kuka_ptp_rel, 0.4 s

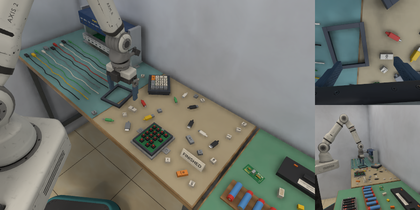R joints 33 35 124 -1 21 -5, 415 -234 888, -1 0 -100, -46 -89 1, 110. Torso joints 566. Base. Camera -259 -408 1479, 72 3 -69, 9 -100 4

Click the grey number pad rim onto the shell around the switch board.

PTP_REL {A1 -5.32, A2 3.32, A3 -2.96, A4 0.75, A5 -0.35, A6 3.03}
